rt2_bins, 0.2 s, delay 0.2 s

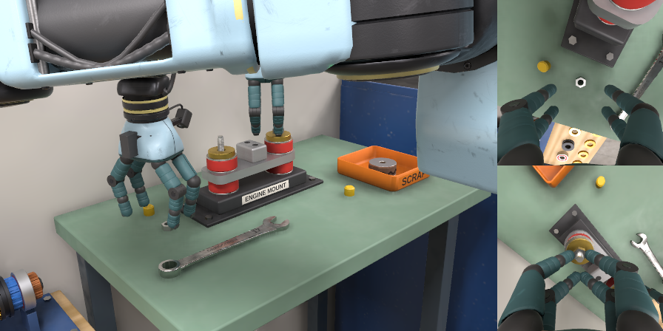R 505 -48 110, 0 0 -100, -75 66 0, 13, tips 18 -15 130, 19 14 131, -19 6 130, -19 -6 130. L 483 182 41, 0 -1 -100, -93 -36 0, 66, tips 18 42 130, 19 -41 131, -19 -41 131, -19 41 131. Base. Camera -119 495 346, 73 -59 -35, -64 -77 -4

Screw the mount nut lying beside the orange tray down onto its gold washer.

0 128 122 128 127 129 45 255 128 128 128 128 128 128 128 128 128 128 128 128 128 128 128 128 128 128 103 128 128 128 128 128 128 128 128 128 128 128 128 128 128 128
